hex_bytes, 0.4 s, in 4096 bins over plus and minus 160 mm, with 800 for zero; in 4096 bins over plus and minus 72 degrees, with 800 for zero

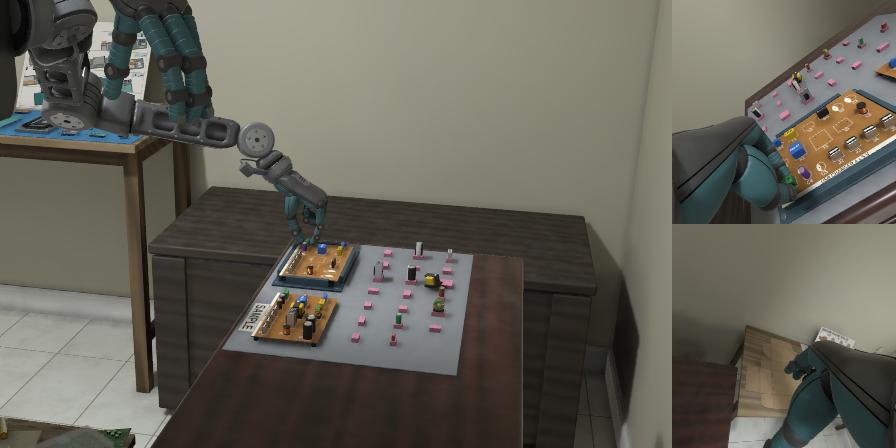R -159 175 814, 0 100 0, 78 0 -62, 96, tips 15 -12 123, 21 106 124, 4 106 125, -13 107 122. L -43 653 1720, 3 100 -1, -99 3 17, 3, tips 15 -35 124, 16 -59 125, 7 -45 63, -10 -43 56. Base. Camera 682, 1 34 94, 100 -2 0

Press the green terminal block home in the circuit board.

8008008008008008000008008008008008008008008008008008008008017FD77E800800800F2F8008008008008008008017FF83A800825854800800800
